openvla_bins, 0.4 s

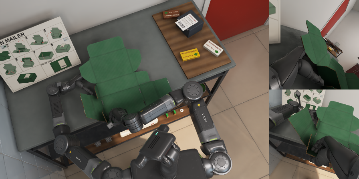R -115 168 1345, -33 54 77, -32 -83 45, 19, tips 15 29 125, 21 63 125, 4 64 125, -12 65 122, -27 66 109. L -223 -36 1437, 95 28 12, -22 92 -33, 96, tips 15 13 123, 21 -106 124, 4 -106 125, -12 -107 122, -28 -103 103. Base. Camera 2191, -4 -41 -91

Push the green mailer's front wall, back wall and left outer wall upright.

125 119 127 74 145 123 44 128 129 128 128 128 128 128 128 128 128 128 128 128 128 128 128 132 126 128 133 138 255 128 128 128 128 128 128 128 128 128 128 128 128 128 128 128 128 128 128
